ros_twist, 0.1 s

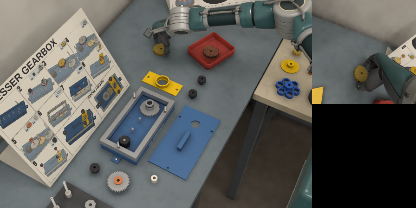R 670 -423 19, 0 0 -100, 82 -57 0, 42, tips 15 8 124, 15 85 125, 6 44 74, -10 40 66, -21 39 60. Base. Camera 171 486 1043, 30 -53 -79, -87 -50 0

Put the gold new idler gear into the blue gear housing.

twist: {linear: {x: -0.002, y: -0.003, z: -0.005}, angular: {x: 0.00, y: 0.00, z: 0.00}}
gripper: {position: 0.041}
thumb: {thumb_x: 0.000, thumb_y: 0.000, thumb_z: 0.000}
index: {index_x: 0.000, index_y: 0.000, index_z: 0.000}
middle: {middle_x: 0.000, middle_y: 0.000, middle_z: 0.000}
ring: {ring_x: 0.000, ring_y: 0.000, ring_z: 0.000}
little: {little_x: 0.000, little_y: 0.000, little_z: 0.000}
cmd_vel: {linear: {x: 0.000, y: 0.000}, angular: {z: 0.00}}
